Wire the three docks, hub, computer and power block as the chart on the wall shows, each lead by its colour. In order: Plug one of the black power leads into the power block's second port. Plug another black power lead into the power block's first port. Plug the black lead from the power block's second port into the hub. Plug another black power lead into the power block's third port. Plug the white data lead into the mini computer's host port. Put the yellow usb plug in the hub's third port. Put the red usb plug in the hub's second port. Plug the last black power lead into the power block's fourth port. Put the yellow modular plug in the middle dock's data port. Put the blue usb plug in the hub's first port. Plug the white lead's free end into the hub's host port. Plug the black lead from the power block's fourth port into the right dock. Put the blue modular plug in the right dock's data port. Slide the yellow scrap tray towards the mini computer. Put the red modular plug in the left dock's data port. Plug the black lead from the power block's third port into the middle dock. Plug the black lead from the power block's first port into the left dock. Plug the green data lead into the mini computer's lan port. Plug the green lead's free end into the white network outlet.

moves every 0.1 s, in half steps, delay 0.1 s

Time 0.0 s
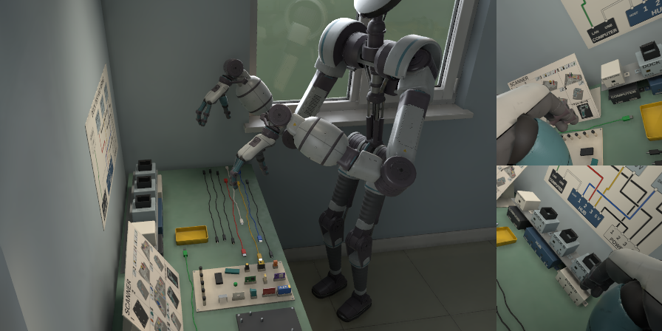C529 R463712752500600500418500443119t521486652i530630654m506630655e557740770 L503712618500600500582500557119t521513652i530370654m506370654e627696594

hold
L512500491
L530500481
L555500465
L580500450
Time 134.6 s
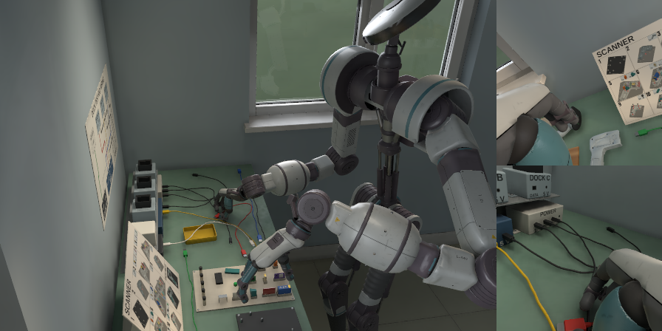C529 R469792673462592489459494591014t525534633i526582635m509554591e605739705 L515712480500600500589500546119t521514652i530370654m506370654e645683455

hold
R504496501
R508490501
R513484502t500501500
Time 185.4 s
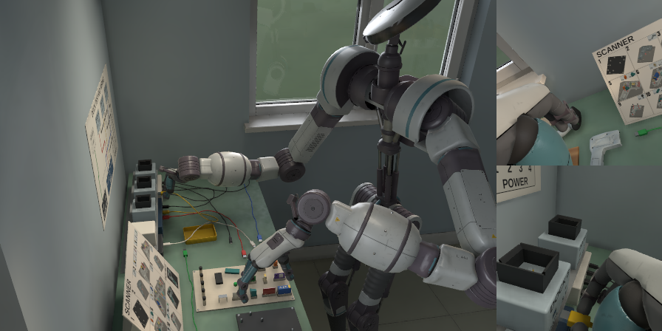C529 R412766672459591498485496599003t526541633i527572636m509556578e546737685 L515712480500600500589500546119t521514652i530370654m506370654e645683455

R489500498t501508497i501491495
R491500498
R493500497
hold
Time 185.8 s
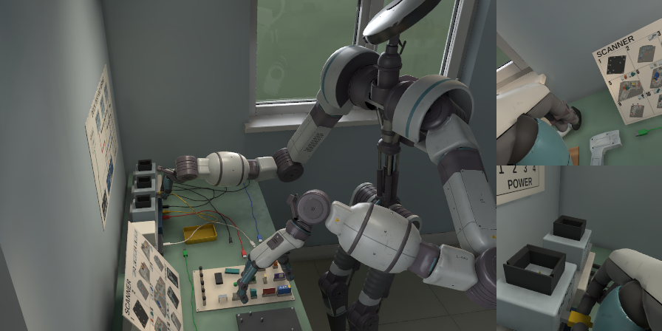C529 R409766672459591497485496599003t525541633i527572636m509556578e544736684 L515712480500600501589500546119t521514652i530370654m506370654e645683455

Rt502510496i502490495
Rt502512495i502488493
Rt502514494i503487492
R496500499t502516493i503484491
R491500498t503518491i504483489
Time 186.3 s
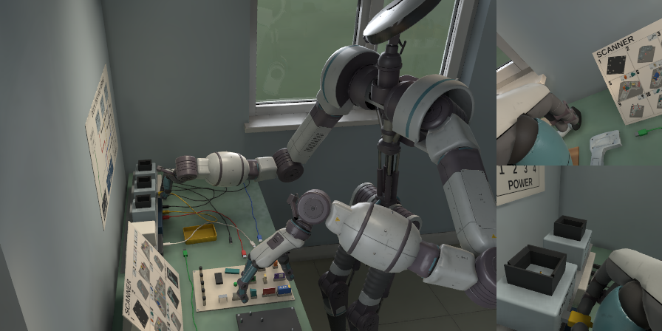C529 R409766671459591497485496599003t525541633i527572636m509556578e544736684 L515712480500600500589500546119t521514652i530370654m506370654e645683455

R483500495
R478500492
R478500492e479492498
Re484492501
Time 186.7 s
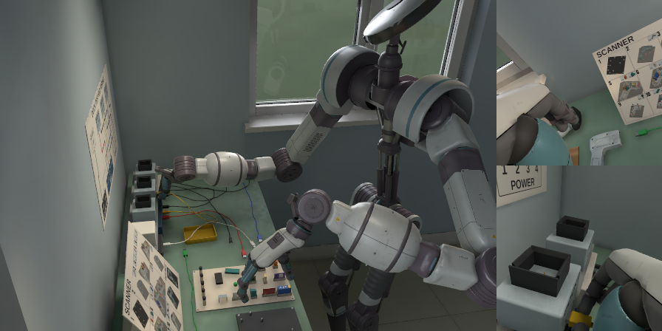C529 R408766671459591497485496599002t524541633i527572636m509556578e542735683 L515712480500600500589500546119t521514652i530370654m506370654e645683455

R487500494
R491498494500498500500
R491500496t503518491i504482490
Rt502513494i503486493
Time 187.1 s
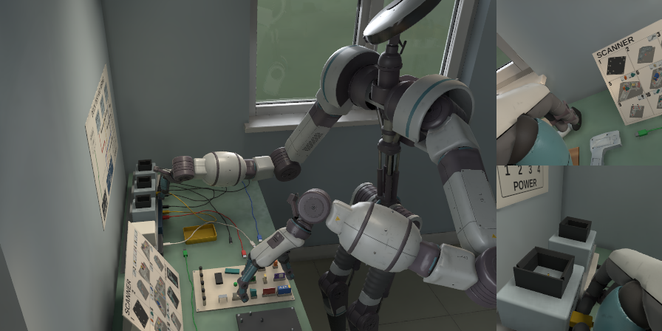C529 R406766671459591497485496599002t524542633i527573636m509556578e541735684 L515712480500600500589500546119t521514652i530370654m506370654e645683455

R498500498t501505498i501495498
R504500501500502500500t501500500i500500499
Rt501499500i500501500
R506500501t500499500
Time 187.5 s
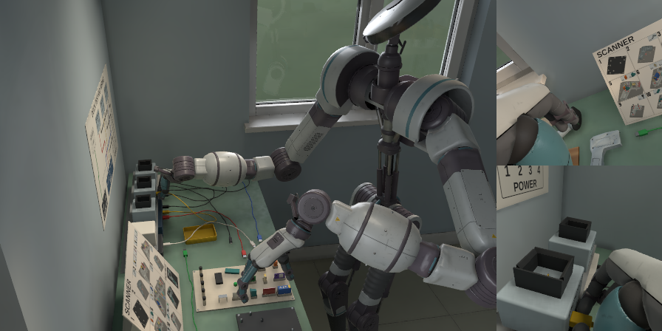C529 R407765671459591497485496599004t523541633i527574636m509556578e541735684 L515712480500600500589500546119t521514652i530370654m506370654e645683455

R523490504500498498500t500498500i500501500
R544478506500494498500t500496500i500502499
R564456507500484500500t500493500i499508499m500499504
R578444502498472500500m500498509e568506571
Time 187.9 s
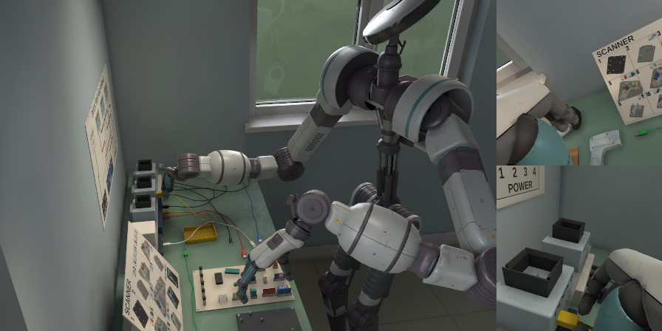C529 R412763672459591496482496598008t524538633i527576636m509556579e545736686 L514712480500600501589500546119t521514652i530370654m506370654e645683455

R594458489498462500500t500497500i499505500m500498509e587502584
R606486477498458498500m500499509e601500585
R612508467498456498500e610496579
R611516463498454498500m499501504e608488580
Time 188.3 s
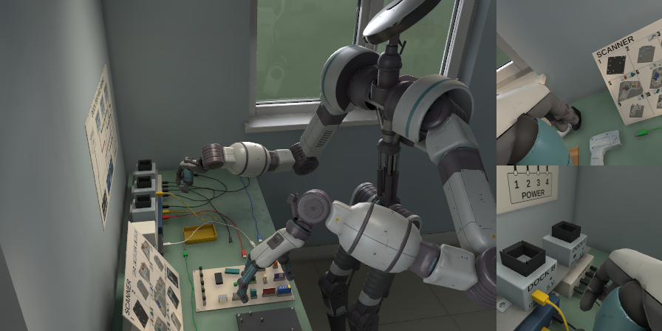C529 R432756668462591485458497591014t523534633i526582635m509554590e562737701 L515712480500600501589500546119t521514652i530370654m506370654e645683455

R611520461496454499500e606478578
R611522461495454497500t501500500m500500501e600468579
R611520463496456499500e594458580
R611520463498456498500
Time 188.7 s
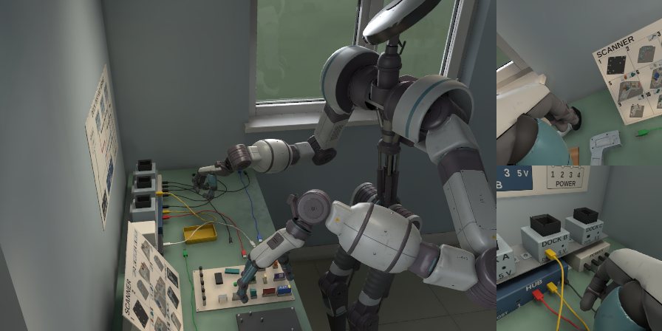C529 R455760660469591473432498573014t524534633i526582635m508554593e583733717 L515712480500600501589500546119t521514652i530370654m506370654e645683455

R613522461497454496500
R610520459497454496500
R611520461495454497500e561432576
R611522461496454499500e548426575
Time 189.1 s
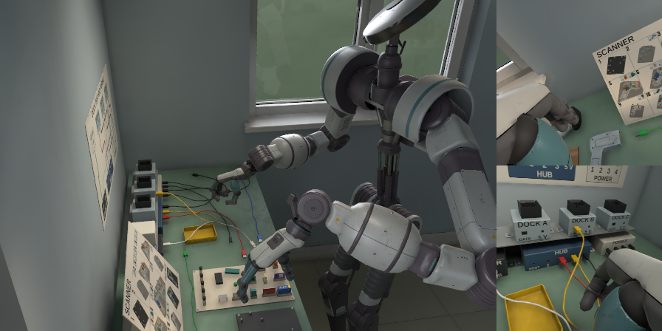C529 R478764651480592465413499549014t524534633i526582635m509554593e599723731 L515712480500600501589500546119t521514652i530370654m506370654e645683455

R611522461495454497500e533424571
R609528462497454496500e522428563
R603546463497454496500e506434556
R590562467498456498500
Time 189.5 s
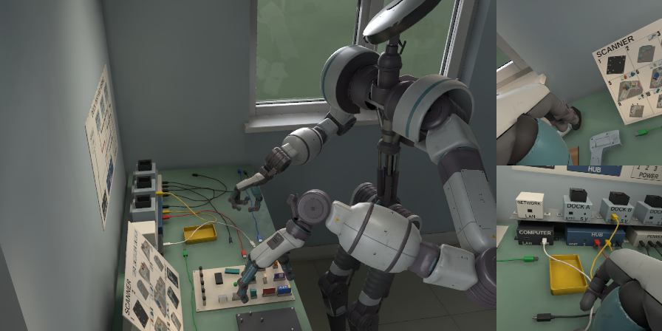C529 R501769643493592460402501519014t524534633i526582635m509554593e607709745 L515712480500600501589500546119t521513652i530370654m506370654e645683455

R565576478497462496500
R540576487497470496500
R521566494498480498500
R516550497500486498500
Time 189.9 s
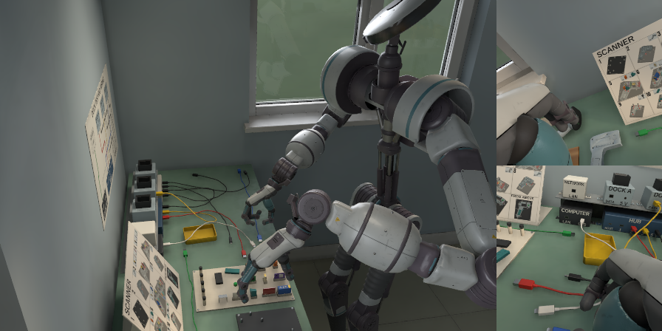C529 R513783639504591460400502495014t524534633i526582635m509554593e605702751 L515712480500600500589500546119t521514652i530370654m506370654e645683455

R510528498500492498500
hold
hold
hold
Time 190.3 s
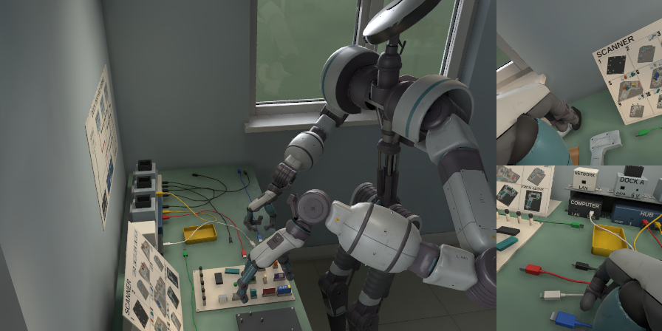C529 R515788638507591460401503490014t524534633i526582635m509554593e603702752 L515712480500600500589500546119t521514652i530370654m506370654e645683455

R496504501t500503500i501496500
R492508499t500505500i501495500
R487514498i501495500
R487518496i500496500e489510494
R491520498i500497500e493510493
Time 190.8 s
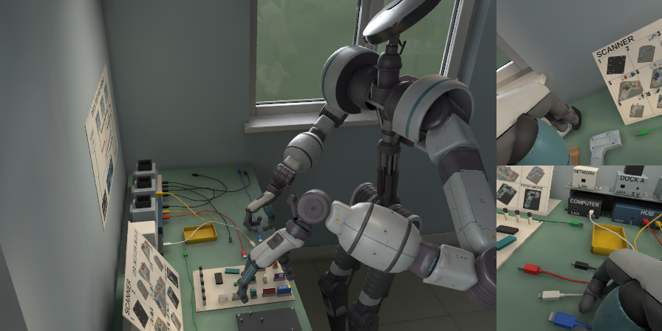C529 R513790638507591460401503490008t524538633i527578635m509554593e601703751 L515712480500600500589500546119t521513652i530370654m506370654e645683455

R496520501t500501500e499508494
R500518502t500503500e503508493
R498510498t500501499i500498499e501506496
Rt500504498i501495498m500500497e502502500
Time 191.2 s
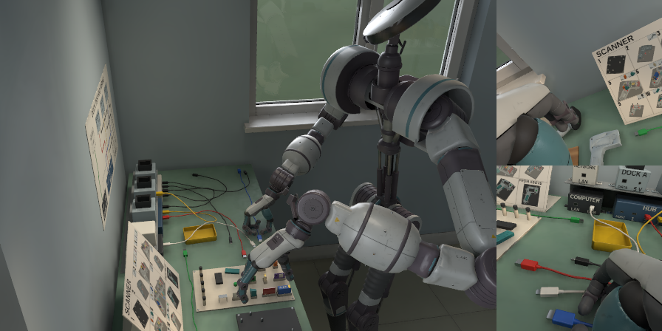C529 R512794638507591459401503490005t524540633i527575635m509554593e600705750 L515712480500600500589500546119t521514652i530370654m506370654e645683455

Rt500499500i500500501m500500501
Rt500501501m500500501
hold
Rt500499501i499504501
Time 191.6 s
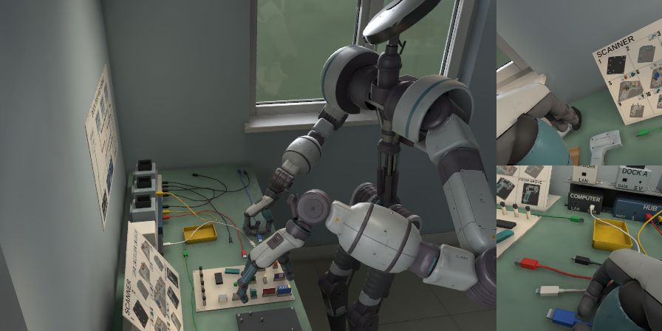C529 R512794638507591460401503490002t524541633i527573635m509554593e600705749 L515712480500600501589500546119t521514652i530370654m506370654e645683455

Rt500494500i499508500
R500502500t499490501i498512500
Rt499492500i498511500
Rt500496500i499508500
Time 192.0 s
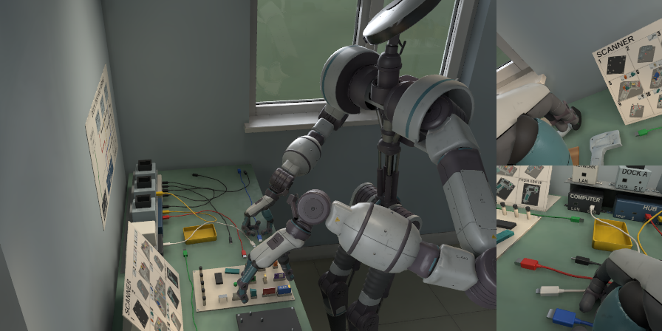C529 R512794638507591460401503490013t524535633i526582635m509554593e601705749 L515712480500600501589500546119t521513652i530370654m506370654e645683455

hold
Rt500503499i500498500m500500499
Rt501510497i502490498m500500497
Rt502516494i503484495m500499496
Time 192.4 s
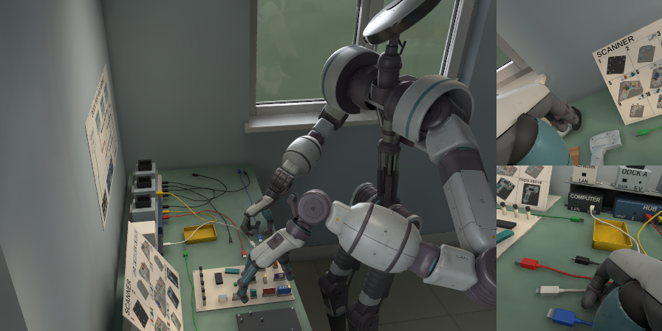C529 R512794638507591460401503490015t524534633i525585634m509554592e601705749 L515712480500600501589500546119t521514652i530370654m506370654e645683455

Rt501515494i502485494m500500496
Rt499492503i498506503m500500503
Rm500500503
Rm500500503
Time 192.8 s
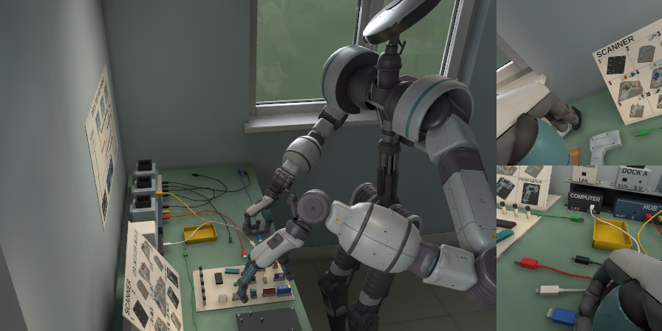C529 R512795638507591460401503490002t525542630i527576633m509554591e601705749 L515712480500600500589500546119t521514652i530370654m506370654e645683455

Rm500501501
R500502498
R501502494i500502501
R502502489
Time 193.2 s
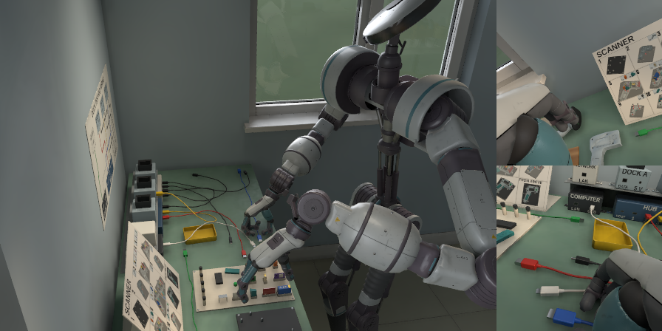C529 R512794638507591460401503490013t524534633i526581634m509554592e601705749 L515712480500600500589500546119t521514652i530370654m506370654e645683455

R503502485
R503502483i499501501
R503502485
R502502489i499501502
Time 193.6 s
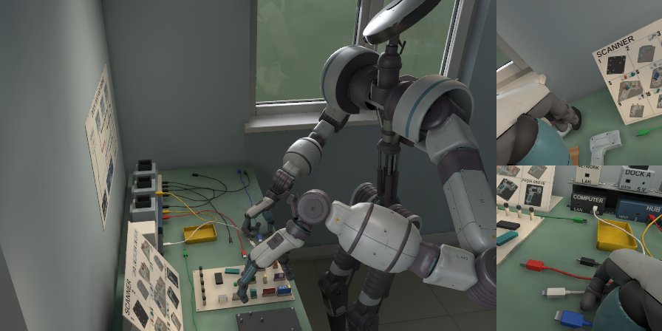C529 R513794635507591460401503490014t524534633i526582635m509555593e601707748 L515712480500600500589500546119t521514652i530370654m506370654e645683455

R501502494
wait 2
R500500500t500502500i500498500
R500498500500500500500t500505500i501495500
Ri501494500
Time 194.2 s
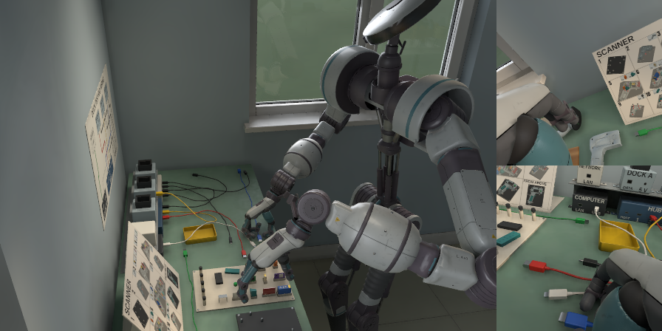C529 R513794634507591460401503490014t524534633i526582636m509555593e601708747 L515712480500600500589500546119t521514652i530370654m506370654e645683455

Ri501495500
Ri500495500
Rt500501500i500495500
Rt500502500i501495500
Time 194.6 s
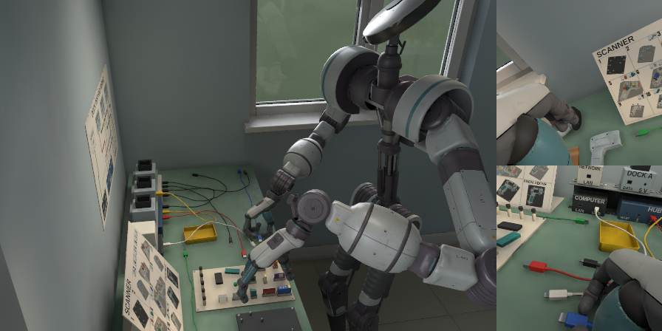C529 R513794634507591460401503490006t524539633i527575636m509555593e602708747 L515712480500600500589500546119t521514652i530370654m506370654e645683455

Rt500499499i500499499
Rt500506497i501494496m500500498
R500500500t501513494i502488493m500499496
R500496500t502517492i503485491
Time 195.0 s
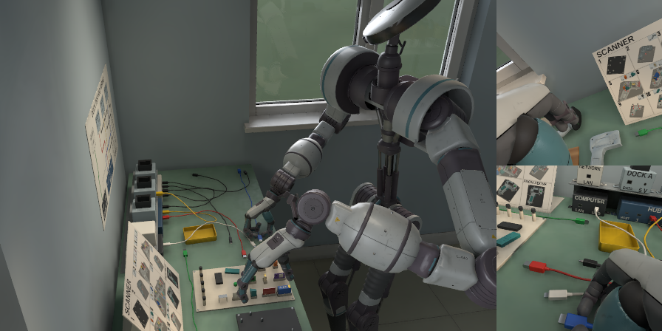C529 R513794634507591460401503490004t524539633i527572635m509555592e601708747 L515712480500600500589500546119t521514652i530370654m506370654e645683455

R500490500m500500496
R500482500t503518492i504483491m500500496
R500474500m500500496
R500468500m500500496e488484514
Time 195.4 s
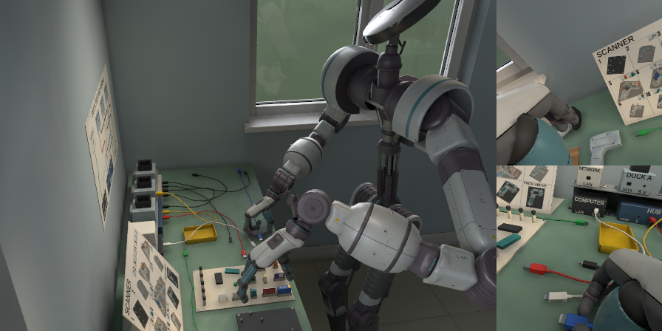C529 R513792634507591460401503490002t524540633i527572635m509554587e601707747 L515712480500600500589500546119t521514652i530370654m506370654e645683455

R500468500m500500496
R500480500
Rm500500497
hold
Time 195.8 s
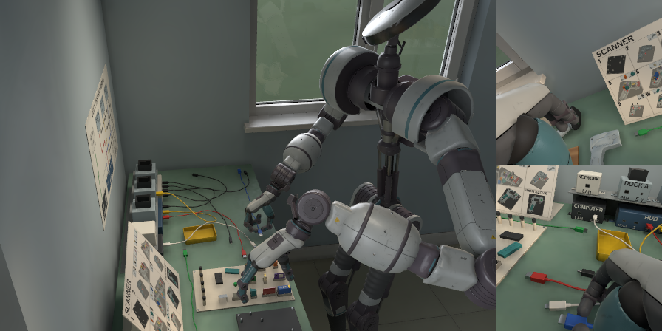C529 R513786634507591460401503490002t524540633i527572636m509554582e600705750 L515712480500600500589500546119t521514652i530370654m506370654e645683455

R500500500m500501498
R498496500
R494476499500504500500
R484454499500510500500
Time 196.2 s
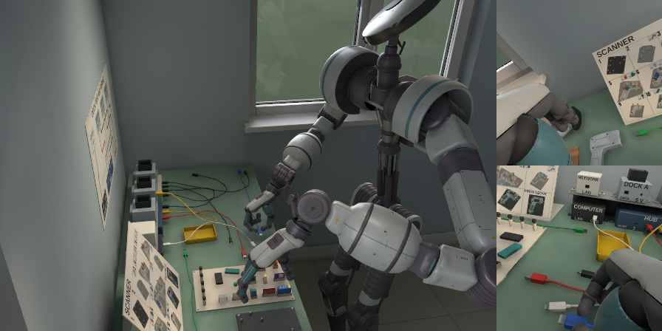C529 R513786634507591460401503490003t524540633i527572636m509555579e600704750 L515712480500600500589500546119t521514652i530370654m506370654e645683455

R465438498500522502500
R447436498500534502500e525546459
R433452498502546502500e533578425
R423472500504554501500e528598397
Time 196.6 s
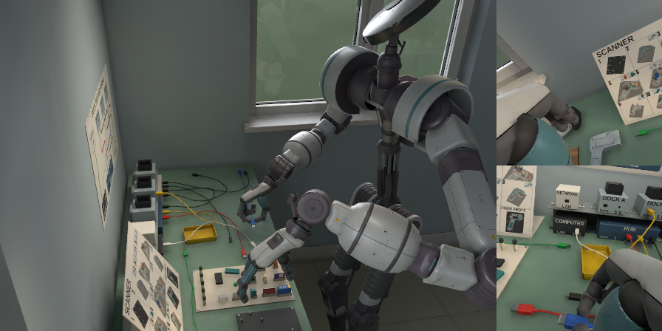C529 R504773634498591459400502508003t524540633i527572636m509555579e603708746 L515712480500600500589500546119t521514652i530370654m506370654e645683455

R419490501504558501500e520606376
R417494501505558503500e506602367
R417496501505558503500e490594359
R417498501504560501500e475586354
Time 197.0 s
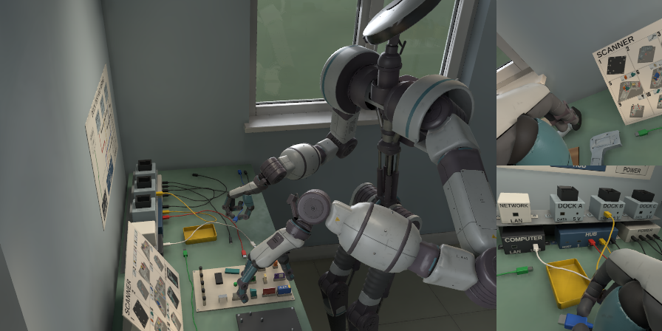C529 R487771635482592464411501546003t524540633i527572636m509555579e606728724 L515712480500600500589500546119t521514652i530370654m506370654e645683455

R414496499504560501500e459576353
R418500499506558501500e447564353
R418500499506558501500e428548371
R416496497506558501500e400530396
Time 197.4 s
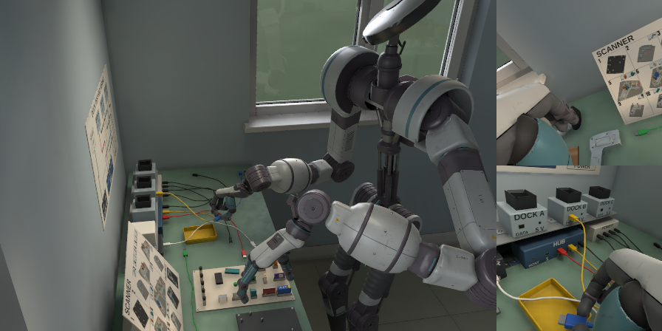C529 R470770636470592475436500577003t524541633i527572636m509555579e600743696 L515712480500600501589500546119t521513652i530370654m506370654e645683455

R414498499506558499500e382516414
R411502502506558499500e372504426
R406510507506556499500e376498421
R397516517506552499500e385492415
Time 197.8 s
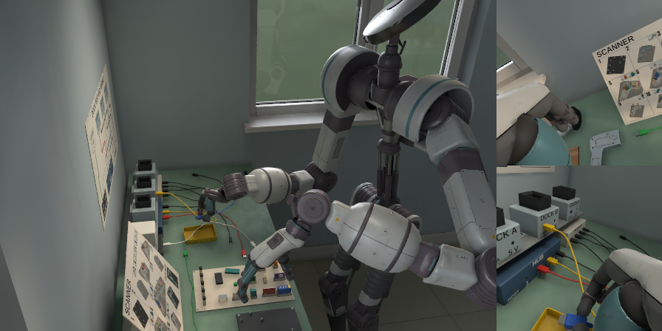C529 R452770637463592491472498596003t524541633i527572636m509555579e578747678 L515712480500600500589500546119t521513652i530370654m506370654e645683455

R395534527504542497500e399486425
R395546540502530498500e409480450
R417558544502518500500e433482476
R439560544502510500500
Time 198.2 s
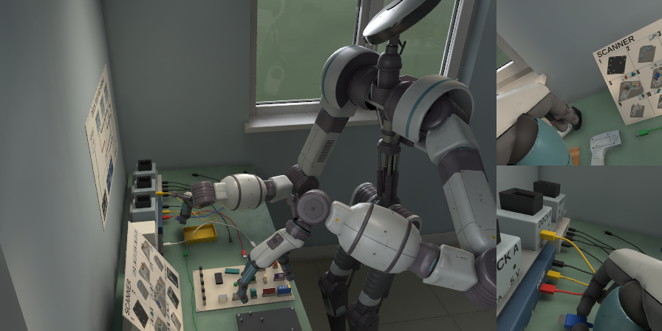C529 R431778644464593503498496600003t524541633i527572636m509555579e557744664 L515712480500600500589500546119t521514652i530370654m506370654e645683455

R462552535
R474536525
R490522512
R497508505
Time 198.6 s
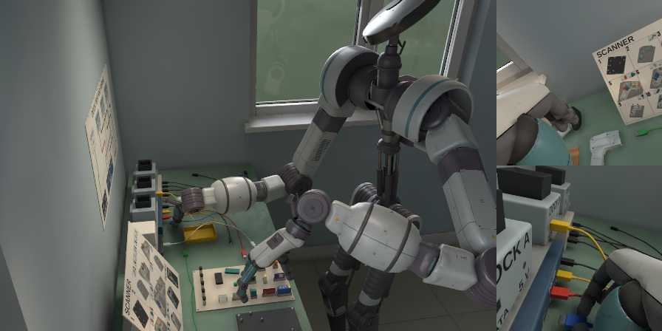C529 R424787650464593505501496600003t524541633i527572636m509555579e550742663 L515712480500600500589500546119t521514652i530370654m506370654e645683455

hold
hold
R489500498500502502500
R479498496500506502500
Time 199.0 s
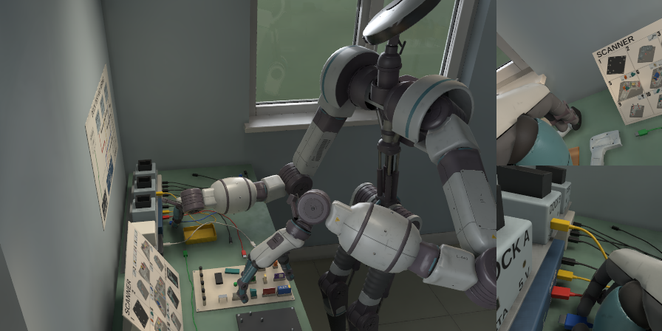C529 R424788651464593505501496600003t524541633i527572636m509555579e550742663 L515712480500600500589500546119t521514652i530370654m506370654e645683455

R477498494
R481500495
R487500498
R489498498
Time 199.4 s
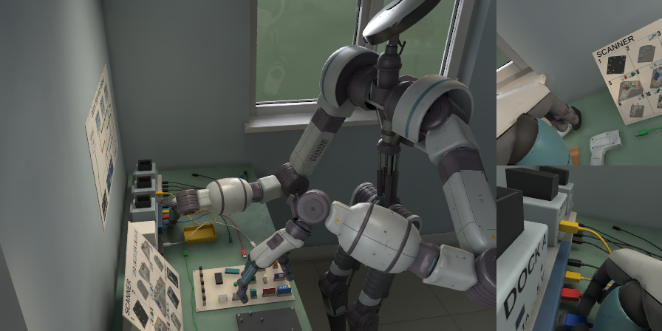C529 R419788650463593506504495600003t524541633i527572636m509555579e546741660 L515712480500600501589500546119t521513652i530370654m506370654e645683455

R492500499
hold
R494500499
R493500497
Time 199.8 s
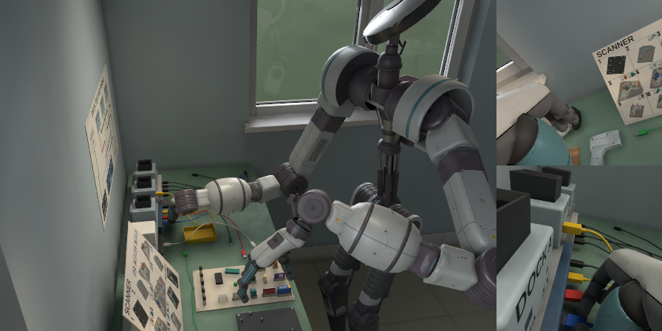C529 R419787649463593506504495600002t524541633i527572636m509555579e545740660 L515712480500600500589500546119t521514652i530370654m506370654e645683455

R491500498
R491500498
R489500498
R489502498
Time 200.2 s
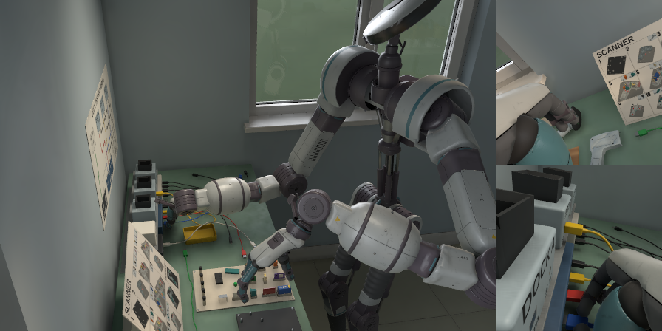C529 R418787649463593506504495600002t523541633i527572636m509555579e545740659 L515712480500600500589500546119t521513652i530370654m506370654e645683455

Rt505516493i503482489m500501499
R491502498
hold
hold
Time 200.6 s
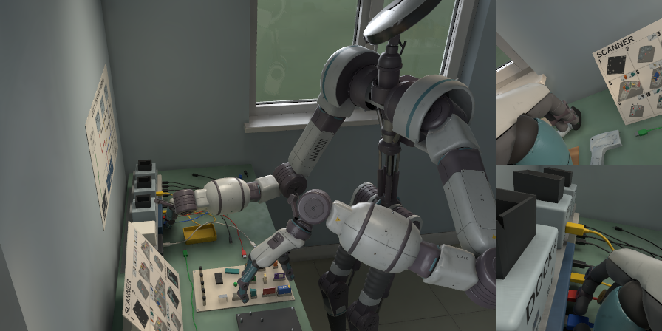C529 R417787649463593506504495600001t522542633i533571636m509556579e544740659 L515712480500600500589500546119t521514652i530370654m506370654e645683455

Rt506516492i498482488
hold
R498500498t504508496i499490494
R504500501500500500500t499501499i503498499
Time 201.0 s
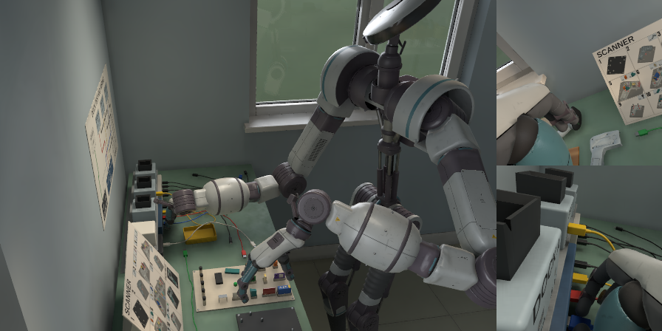C529 R417787649463593506504496600003t523541633i528572636m509556578e544740659 L515712480500600500589500546119t521514652i530370654m506370654e645683455

R505500503t499500500i504500500
Ri501501500
R507500503504496501500t499499500i501502500
R513498504512488500500t500498500i501503500m500500501
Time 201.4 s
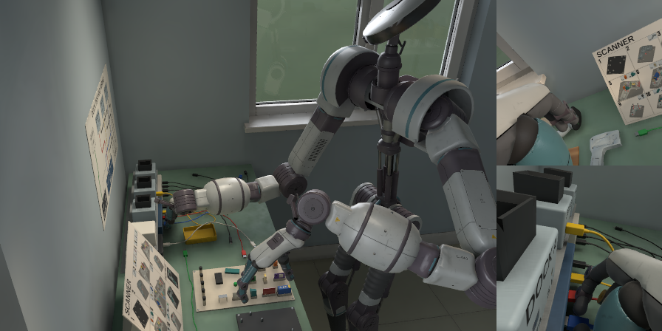C529 R417787649463593506504495600003t523541633i532572636m509556578e544740659 L515712480500600501589500546119t521514652i530370654m506370654e645683455

R519504505520482500500t500495500i498507500m500499506e519506535
R521514504525480502500t501496500e519506539
R517518503518484501500t501498500i497504500m500499507
R509514502t501501500i497501499m500499506
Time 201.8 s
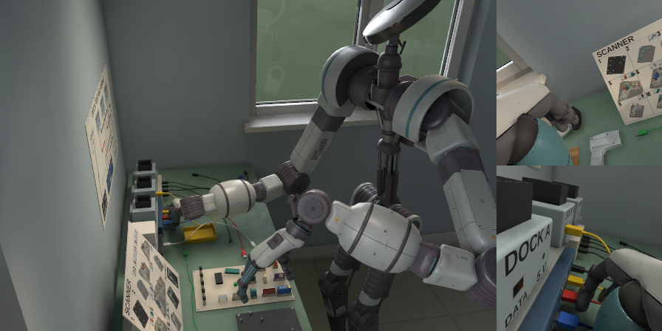C529 R421789651461591514492481598010t523537633i531578636m509555584e548741665 L515712480500600501589500546119t521514652i530370654m506370654e645683455

Ri497500499m500499506
R500500498m500500505
R502500500500500500500t501501500i498500500
R502500500t501503500i499497500m500500502
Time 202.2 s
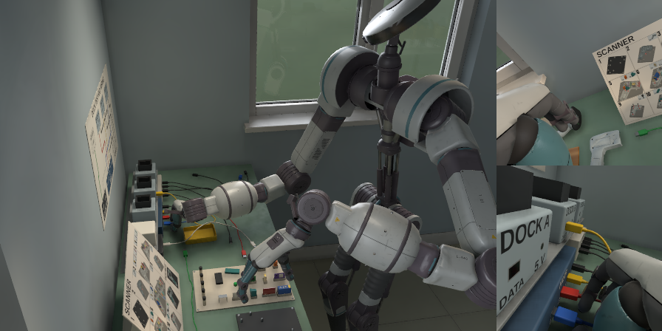C529 R422790651461591515490480597008t523538633i528579635m509554591e549741667 L515712480500600501589500546119t521514652i530370654m506370654e645683455

Rt500504500i499495500
R502502498502500500500t500504500i500495500
Rt500503500i501495500
Rt500503500i500495500
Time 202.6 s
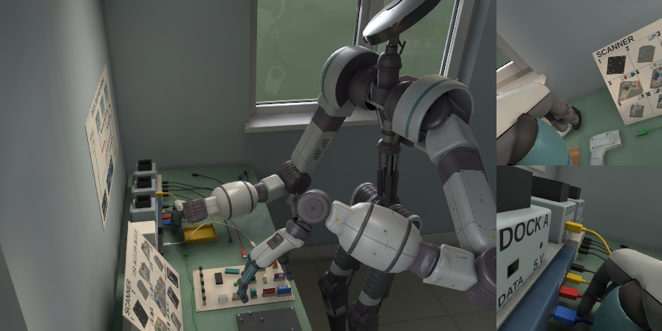C529 R422790651461591516490479597002t524542633i527574635m509554592e549742667 L515712480500600500589500546119t521514652i530370654m506370654e645683455

Rt500503500i500495500
R498498500t500503500i500495500
R494498499t500504500i501495500
R489498498t500504500i501495499
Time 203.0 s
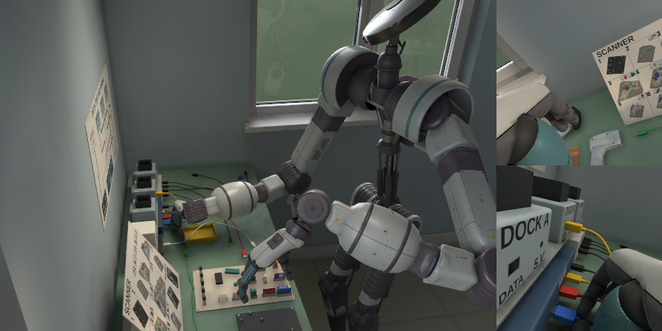C529 R422790651461591516490479597000t524545633i527569636m509554593e549742666 L515712480500600500589500546119t521513652i530370654m506370654e645683455

R487498494t500499500i500499499
R484496493t501506497i501492496m500500499
R484496493t502513493i503485491m500500496
R482500491t503518490i504481488
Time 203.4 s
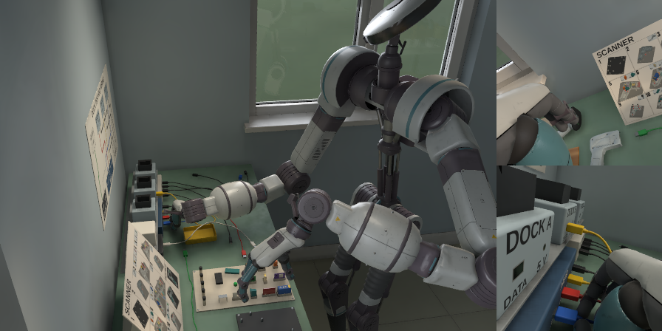C529 R421789650461591516491479597000t523547633i527568636m509554592e548741666 L515712480500600500589500546119t521514652i530370654m506370654e645683455

R484502491t503516491m500500496
R484500489m500500496
R484500491500498500500m500500496
Rm500500496
